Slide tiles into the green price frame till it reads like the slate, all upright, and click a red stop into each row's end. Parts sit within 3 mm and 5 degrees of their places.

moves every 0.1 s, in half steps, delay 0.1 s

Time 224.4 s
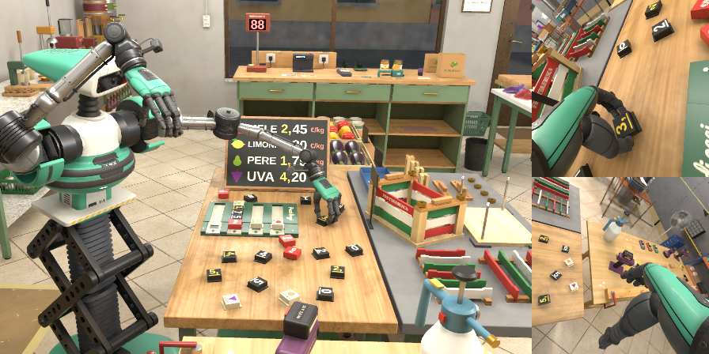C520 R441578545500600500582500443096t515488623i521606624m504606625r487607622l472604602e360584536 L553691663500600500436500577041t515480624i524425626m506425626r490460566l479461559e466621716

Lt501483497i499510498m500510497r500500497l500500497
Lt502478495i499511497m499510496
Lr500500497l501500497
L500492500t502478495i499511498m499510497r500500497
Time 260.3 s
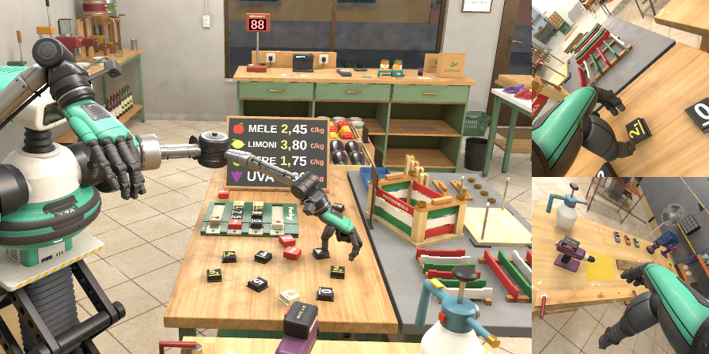C520 R440578455500600500582500443096t515488623i521606624m504606625r487607622l472604602e359584447 L555680577500600500401500513053t515487625i524420625m506419625r490460566l478461559e463620631

L500544500t500497500i500503500m500503500
L500536500t500492500i500508500m500508500
L500524500t500498500i500501500m500501500
L500510500t501491499i500504500m500504499r500500499l501500499
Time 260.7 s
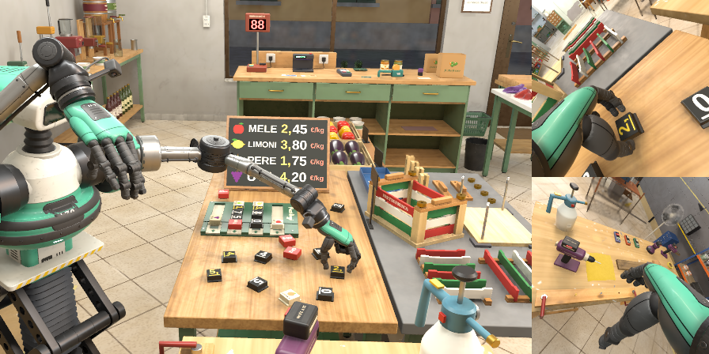C520 R440578455500600500582500443096t515488623i521606624m504606625r487607622l472604602e359584447 L555689577500600500401500513047t515484625i524423625m506423625r490460566l478461559e463622630

L500504500t500497500i500504500m500504500r499500500l501500500
Lt500496500
Lt500501500i499500500m500499500r500500501
Lt501491498i499503499m500502499r500500499l500500499
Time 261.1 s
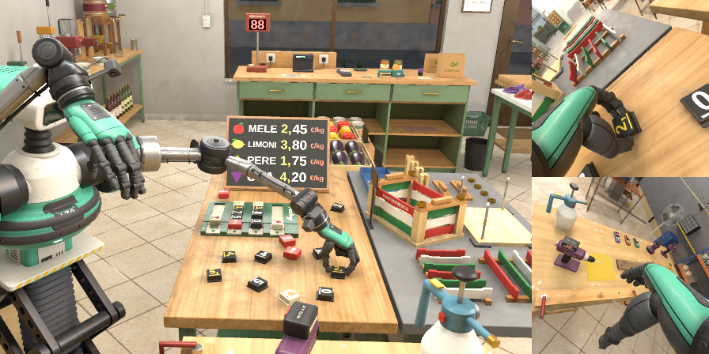C520 R440578455500600500582500443096t515488623i521606624m504606625r487607622l472604602e359584447 L555691577500600500401500513038t515480625i524427625m506427625r490460566l479461559e463623629

Lt501483496i499507499m500506498r500500497l500500498
L499498502t502479495i499510498m500509497l501500497
L497486501r500500497
L497472501500502500500t501480495i499512498m500510497r500500497l501499497
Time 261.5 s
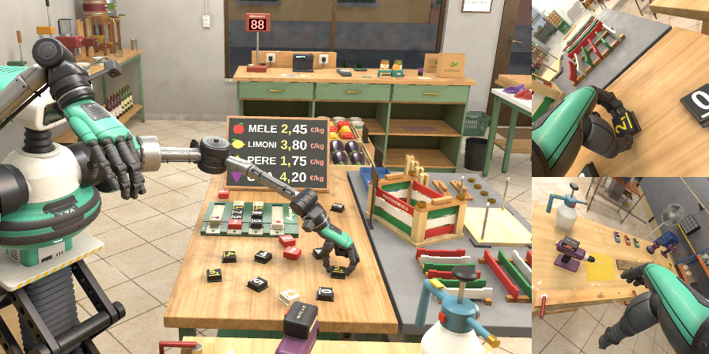C520 R440578455500600500582500443096t515488623i521606624m504606625r487607622l472604602e359584447 L555691577500600500401500513035t515477624i523427625m506427625r490460563l479461557e463623629

L495452504500512500500
L489438515500524500500r500500497l500500498
L473440535500536500500t502480495i499511498r500499497l500500498
L457452556500546500500
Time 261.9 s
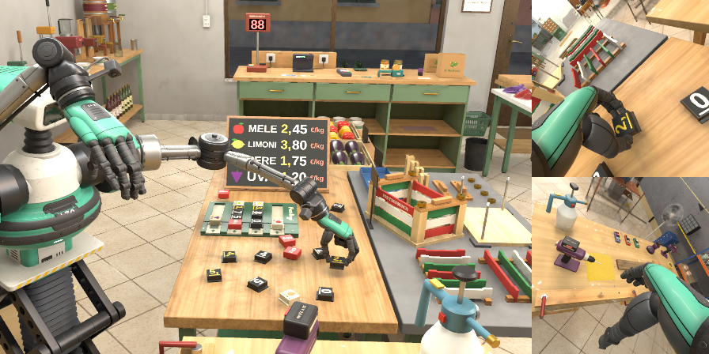C520 R440578455500600500582500443096t515488623i521606624m504606625r487607622l472604602e359584447 L554682578500600500402500522035t515477624i523428625m506427625r490460560l479460554e462620633

L448468569500552500500
L443482574499554502500r500499498l500499498
L442492575499552502500
L442498575500552500500
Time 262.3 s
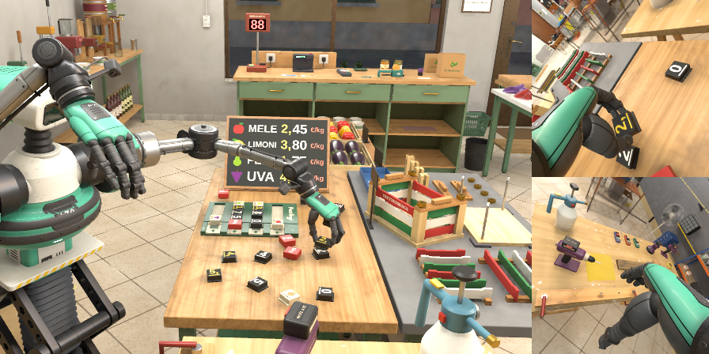C520 R440578456500600500582500443096t515488623i521606624m504606625r487607622l472604602e359584447 L543674592500600500416500555035t515477624i523428626m506427625r490459558l479460552e452618648

L442500575500552500500r499499499l500499499
L442500575499552502500
L442504575499552502500
L442506575499552502500
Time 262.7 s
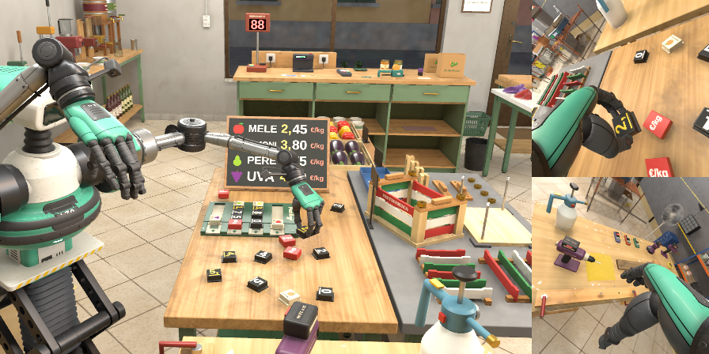C520 R440578455500600500582500443096t515488623i521606624m504606625r487607622l472604602e359584447 L531674608501600500443500582035t515477624i523428626m506427625r490458556l478459551e441615658

L442512575499552502500
L443518574502552501500
L451522564502546501500
L459526553501538503500e498508503
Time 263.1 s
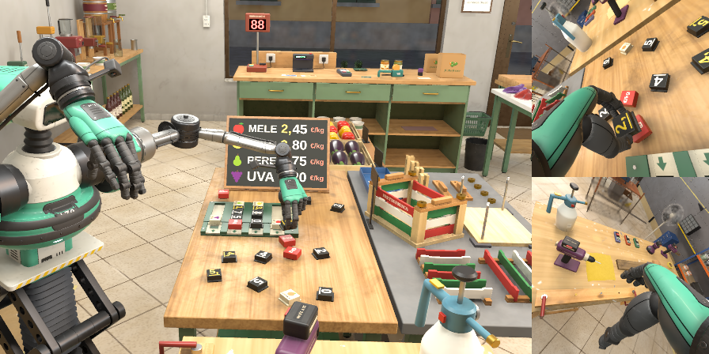C520 R440578455500600500582500443096t515488623i521606624m504606625r487607622l472604602e359584447 L519676624501600500478500598035t515477624i523428626m506427624r490458556l478459551e436613662

L473524535501528503500
L485516519499518502500
L493508508
L496502503502502501500
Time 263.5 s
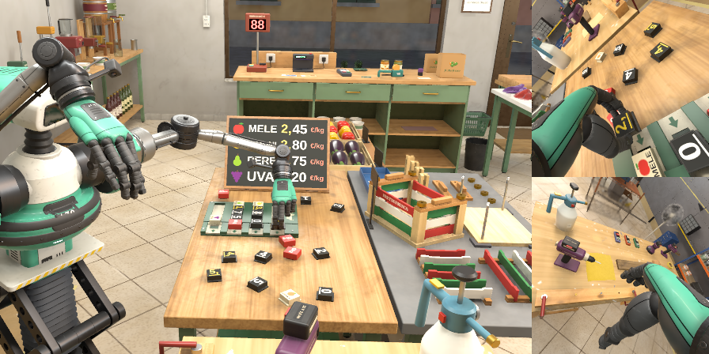C520 R440578455500600500582500443096t515488623i521606624m504606625r487607622l472604602e359585447 L513680632500600499500501600035t515477624i523428626m506427624r490458556l478459551e436614662

hold
hold
L502518505500498496500
L502534508500498491500
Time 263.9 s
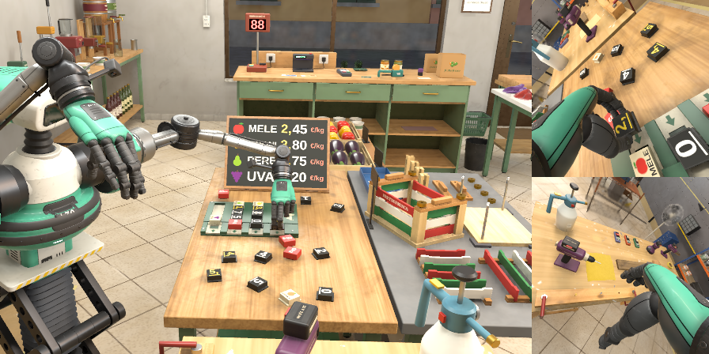C520 R440578455500600500582500443096t515488623i521606624m504606625r487607622l472604602e359585447 L512681632500600500501500600035t515477624i523428626m506427624r490458556l478459551e436614662

L501530507499498493500
L499516502
L496506500499500502500
L493502501502500505500
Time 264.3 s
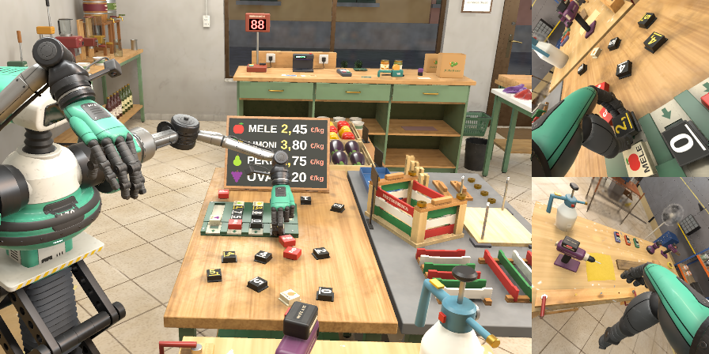C520 R440578456500600500582500443096t515488623i521606624m504606625r487607622l472604602e359585447 L512687634504600500499500600035t515477624i523428626m506427624r490458556l478459551e435615662

L496504503500500512500
L503504504500500516500t502485496i500508498m499507498r500499500
L505504512t501495499i500503499m500503499
L503504520t501501500i500499500m500499500r500501500
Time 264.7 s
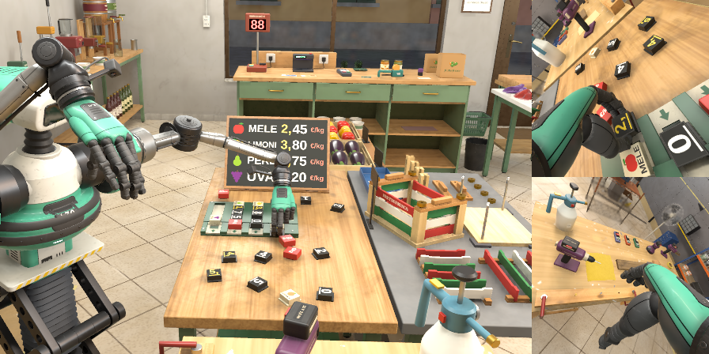C520 R440578455500600500582500443096t515488623i521606624m504606625r487607622l472604602e359585447 L512687634497600500499500600035t514477624i523428626m506427625r490458556l478459551e438616660

L501502535t500501500i500498500r500501500
L500500546t500501500i500498500m500498500
L500500550t500502500i500498500m500498500
L501502551t500506500i500496500m500495500r500500501l500501501
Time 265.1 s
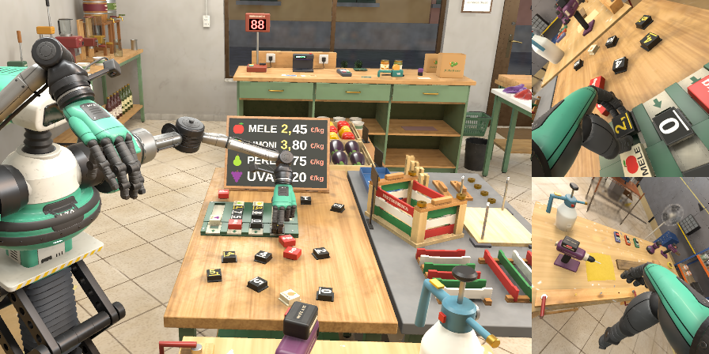C520 R440578455500600500582500443096t515488623i521606624m504606625r487607622l472604602e359585447 L512688641495600500499500600039t515479624i524425625m506425625r490458556l478459551e439616659

L501502551r500502503l500501503
L499500547m500498500r500501506l501502506
L498498536r500501504
L500498521
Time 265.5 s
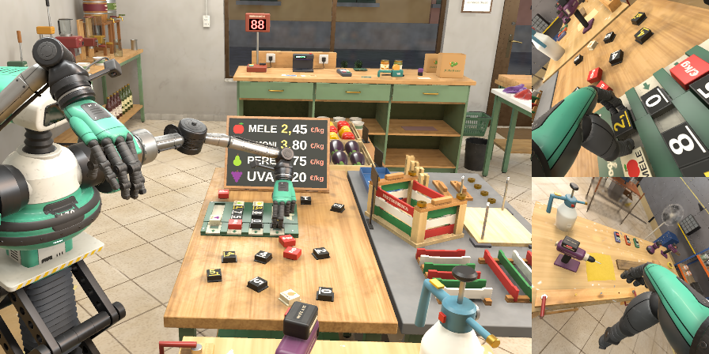C520 R440578455500600500582500443096t515488623i521606624m504606625r487607622l472604602e359585447 L512688652495600500499500600049t515484624i524421625m506420625r490460559l478460554e441617658

Lr500500502l500500502
L499500497
Lm500500501r500500502l500500502
Lr500500502
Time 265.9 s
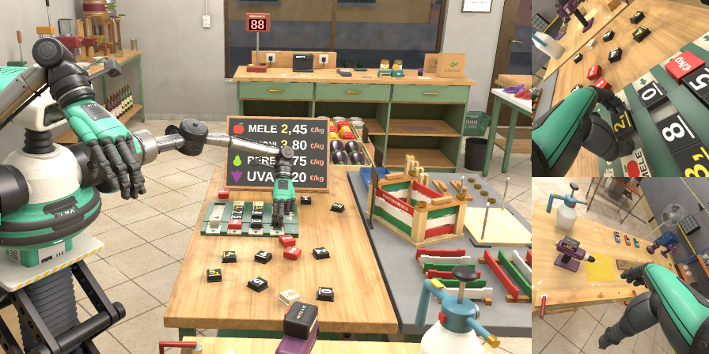C520 R440578455500600500582500443096t515488623i521606624m504606625r487607622l472604602e359585447 L512688654495600500499500600049t515485624i524421625m506421625r490460563l478461558e442617657

L500498500r500500502l501500502
Lr500500502
L500496500
L500488500
L499474497
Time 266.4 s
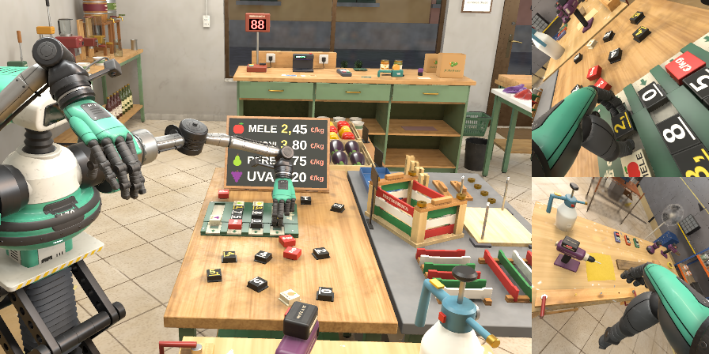C520 R440578455500600500582500443096t515488623i521606624m504606625r487607622l472604602e359585447 L512687654495600500499500600049t515485624i524421625m506421626r490460566l479461560e442617657

L496456491500490500500
L496446479500480500500t500502501i500498500m500498500
L490452456500468500500e440484538
L486466430498460499500t500502500
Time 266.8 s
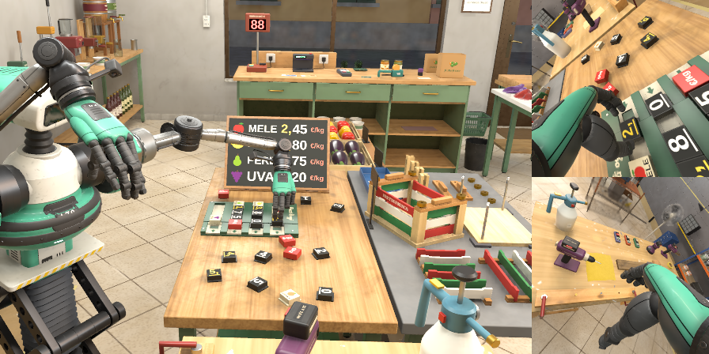C520 R440578455500600500582500443096t515488623i521606624m504606625r487607622l472604602e359585447 L512679651495600500492499600050t515486624i524421625m506420626r490460566l479461560e437615661

L482478417499456497500
L482490414499456497500
L482496412498456499500
L484500413498454499500
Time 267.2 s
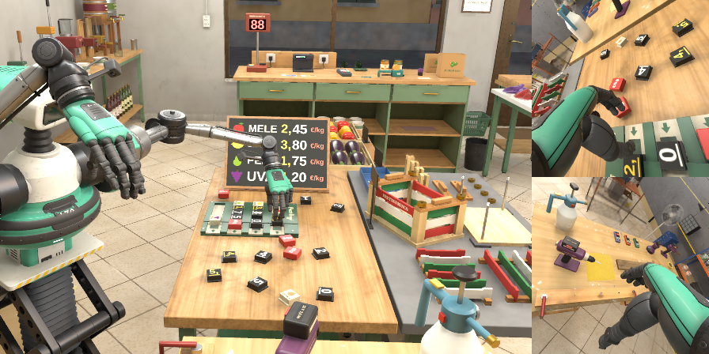C520 R440578455500600500582500443096t515488623i521606624m504606625r487607622l472604602e359584447 L509674635497600500462499592054t515487624i524420625m506419626r490460566l479461560e423611668

L484502413501454498500
L482502414501456498500
L482506412500456500500e502476497
L483510415500456500500e513482493
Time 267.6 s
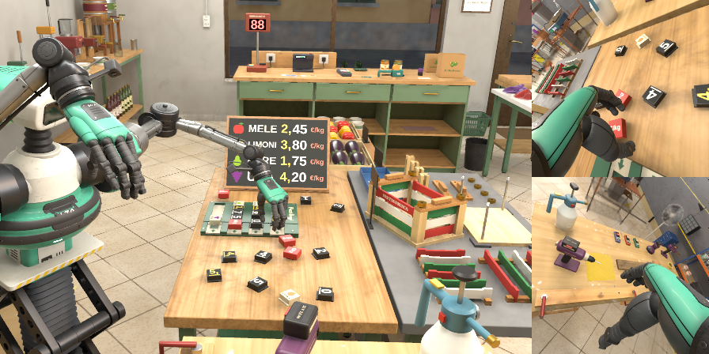C520 R440578455500600500582500443096t515488623i521606624m504606625r487607622l472604602e359584447 L505675616498600500433499575054t515488624i524420625m506419626r490460566l479461560e418606669

L486514423499460497500e524492490
L488516439499466497500
L494514458498476499500
L495512476500486500500
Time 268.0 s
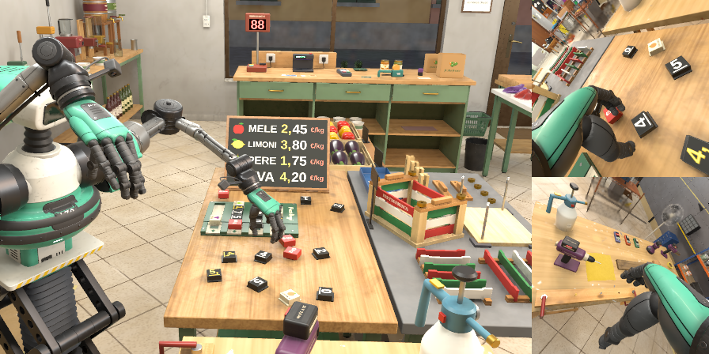C520 R440578455500600500582500443096t515488623i521606624m504606625r487607622l472604602e359584447 L502677600500600500415500552054t515488624i524420625m506419626r490460566l479461560e422604668

L499506490
L499502497500498500500
hold
hold
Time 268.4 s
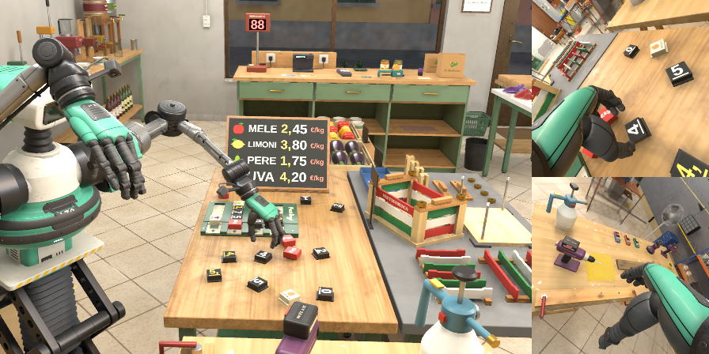C520 R440578455500600500582500443096t515488623i521606624m504606625r487607622l472604602e359584447 L502679597500600500412500547054t515488624i524420625m506419626r490460566l479461560e424605667

L501514503
L501530503
L500542500
L500544500t500497500i500503500m500503500
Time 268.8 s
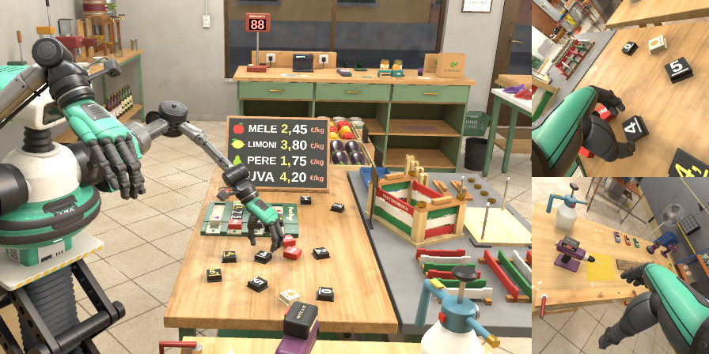C520 R440578455500600500582500443096t515488623i521606624m504606625r487607622l472604602e359584447 L502684597500600500412500547054t515488624i524420625m506419626r490460566l479461560e425605667

L500534500t500491500i500508500m500509500
L499522502t501497500i500501500m500501500
L499512502t501491499i500504500m500504499r500500499l500500498
Lt500497500i500504500m500505500r500499500l500500499
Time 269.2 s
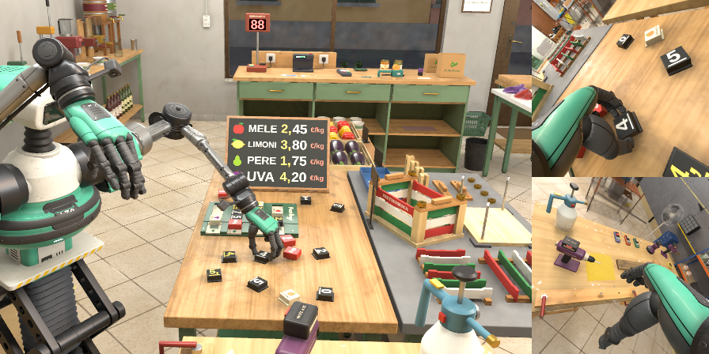C520 R440578455500600500582500443096t515488623i521606624m504606625r487607622l472604602e359584447 L502690597500600500412500547044t515482624i524424625m506423626r490460566l479461560e428606666

Lt500497500i500505500m500505500r500500501
Lt500501500i500501500m501500500r500500501l500500501
L500500500t501491498i500503499m500502498r500500499l500500499
Lt501482496i499507498m500506497r500500497l501500497
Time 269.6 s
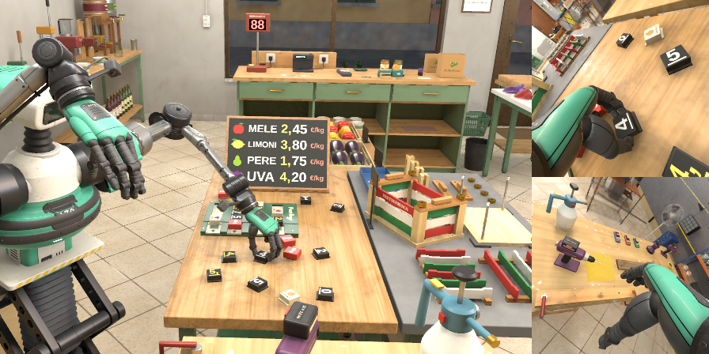C520 R440578455500600500582500443096t515488623i521606624m504606625r487607622l472604602e359584447 L501691597500600500412500547039t515480624i524427626m507426625r490460566l479461559e428607666

L500498500t502479495i499509498m499509497
L498488499r500500497l501499497
L500474500i499510498m500510497r500500497
L500454504501512498500r500500497l500500498
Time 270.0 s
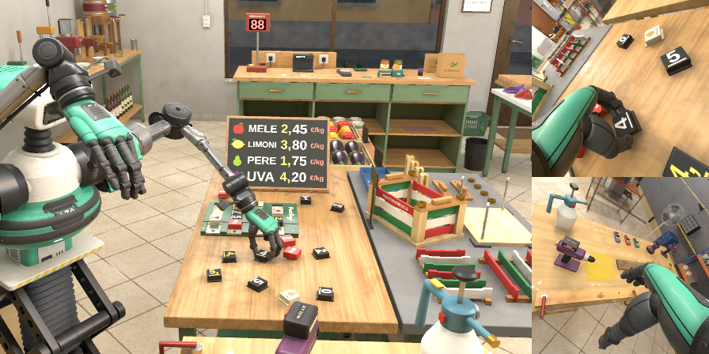C520 R440578455500600500582500443096t515488623i521606624m504606625r487607622l472604602e359584447 L501689597500600500412500547035t515477624i524427625m506427624r490460562l479460556e428606666

L502442513500524500500t501481495m500510498r500500497l500500498
L508446532500536500500l500500498
L513456551500544500500i499510498r500499497l500499498e475496509
L518468567500550500500e482512508
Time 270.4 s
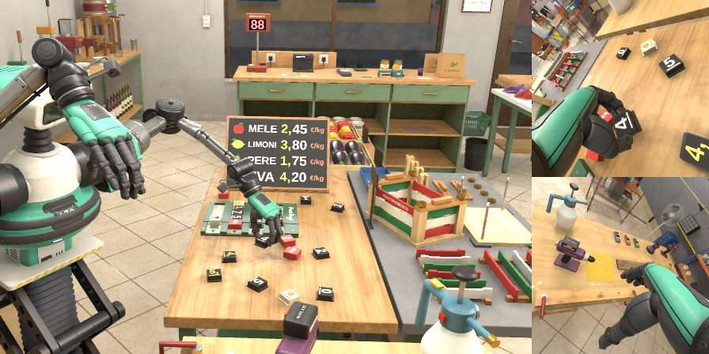C520 R440578455500600500582500443096t515488623i521606624m504606625r487607622l472604602e359584447 L503678602500600501423500564035t515477624i524428625m506427625r490460559l479460553e423603667

L520482575500552500500e494526506
L521492581500554500500r500499498l500499499
L521500581500554500500
L520508580500554500500
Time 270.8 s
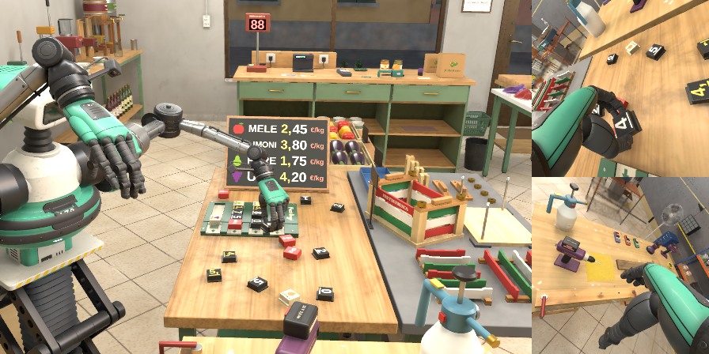C520 R440578456500600500582500443096t515488623i521606624m504606625r487607622l472604602e359584447 L507675618500600500453500588035t515477624i524428625m506427625r490459557l478459551e421607668

L519512577500554500500r499498499
L518518567501550498500
L514522556501542498500
L510520540502530501500
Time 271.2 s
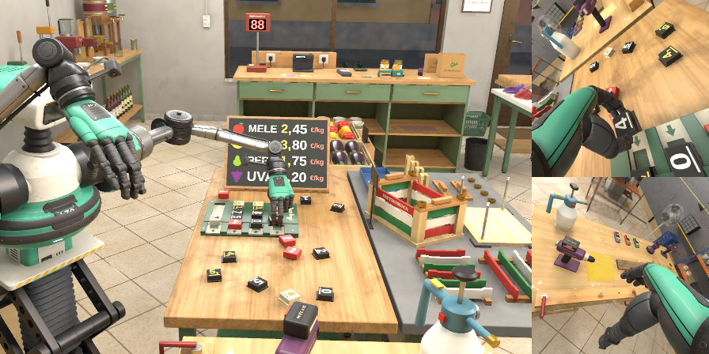C520 R440578455500600500582500443096t515488623i521606624m504606625r487607622l472604602e359584447 L511678634500600499489501599035t515477624i524428625m506427625r490457556l478458551e430612665

L505516524502518501500
L503508511503510499500
hold
hold
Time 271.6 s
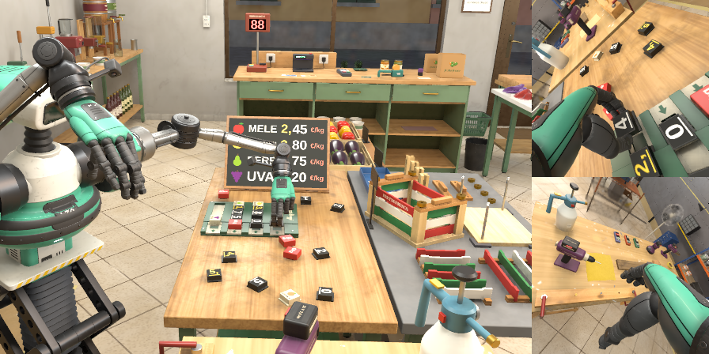C520 R440578455500600500582500443096t515488623i521606624m504606625r487607622l472604602e359584447 L512681638500600500501500600035t515477624i524428625m506427625r490457556l478458551e436614662

L501518503501498489500
L503536506502498480500
L502532505501498487500
L499516502
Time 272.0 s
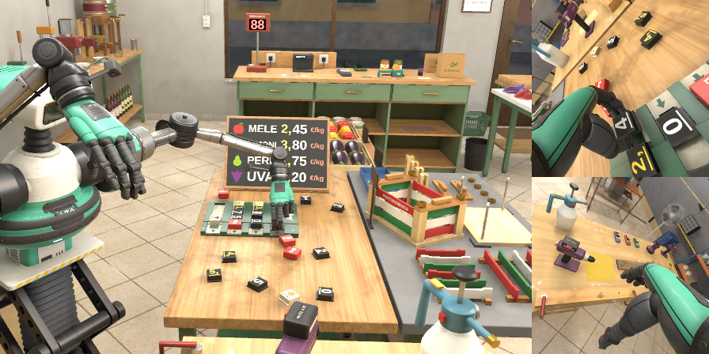C520 R440578455500600500582500443096t515488623i521606624m504606625r487607622l472604602e359584447 L513685639508600501500499600035t515477624i524428625m506427625r490457556l478458551e434613663

L496506500
L493502501500500504500
L496502503500500512500
L503504504500500516500t501485497i499508499m500507498
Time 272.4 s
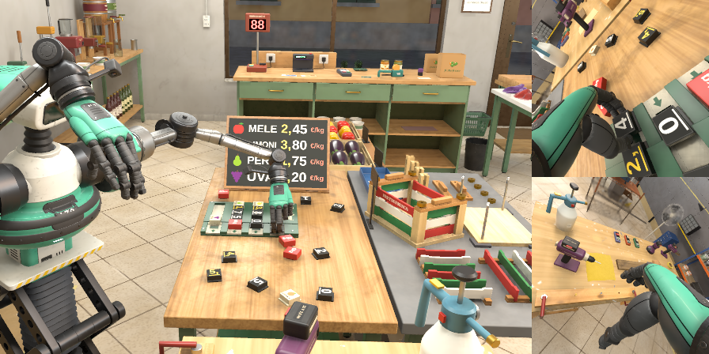C520 R440578455500600500582500443096t515488623i521606624m504606625r487607622l472604602e359584447 L512687639507600500500500600035t515477624i524428625m506427625r490457556l478458551e433613663

L503506511500500512500t501495499i500503499m500503499
L503504520t501501500i500499500m500499500
L502502533t500501500m500499500
L500502546t500502500i500498500m500498500
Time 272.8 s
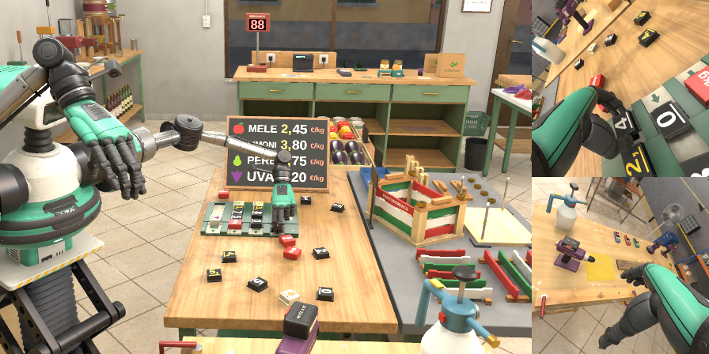C520 R440578455500600500582500443096t515488623i521606624m504606625r487607622l472604602e359584447 L513688642500600501500499600038t515479624i524426625m506426625r490457556l478458551e438615661

L500502550t500502500i500498500m500498500
L500500548t500505500i500496500m500496500r500501501l500501501
L501500535t500505500r500501502l500501504
L500500521r500502506l500501503
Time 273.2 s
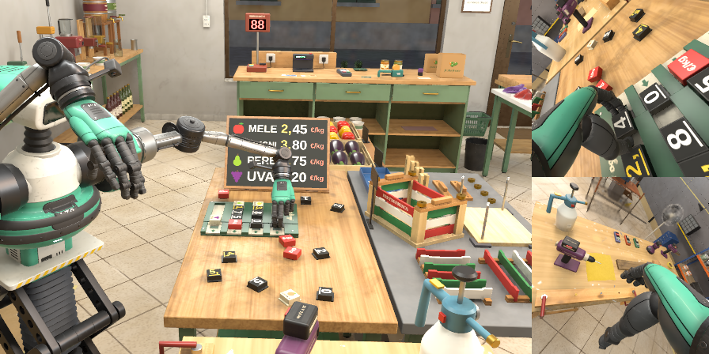C520 R440578455500600500582500443096t515488623i521606624m504606625r487607622l472604602e359584447 L513688653500600500500500600045t515482624i524423625m506422625r490458556l478459552e439616659

L499498506r500501504l501501505
L499498497r500501506l501501504
Lr500501505l501501504
Lr500501503
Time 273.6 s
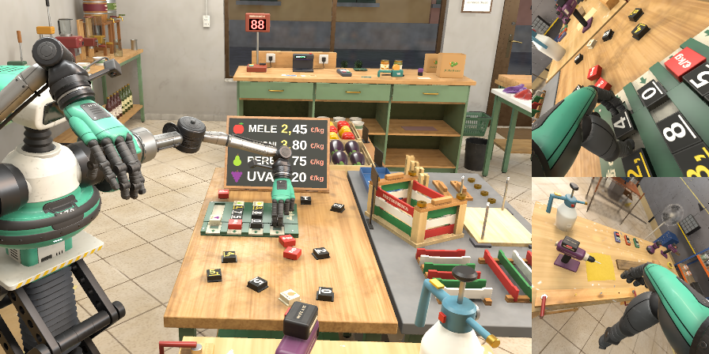C520 R440578455500600500582500443096t515488623i521606624m504606625r487607622l472604602e359584447 L513688654500600501500499600048t515485624i524422625m506421625r490459563l478461557e440616659

Lr500500502
hold
L500496500
L500488500
L498476499
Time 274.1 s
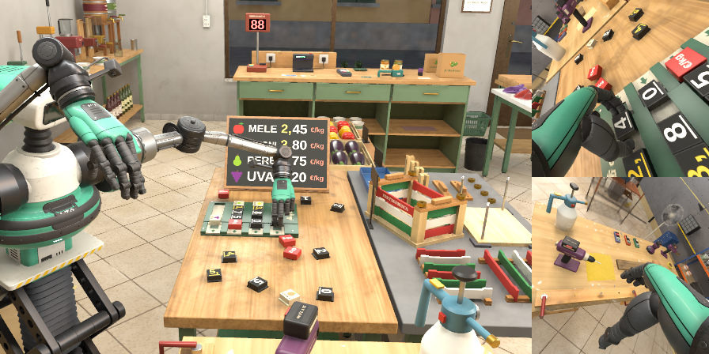C520 R440578455500600500582500443096t515488623i521606624m504606625r487607622l472604602e359584447 L513687654500600501500499600048t515485624i524422625m506421625r490460566l479461559e440616659

L499456493500494500500
L505442480500486500500t500503500i500497500m500497500
L510450449497478501500t500505500i500495500m500496500
L516466422497472501500i500496500
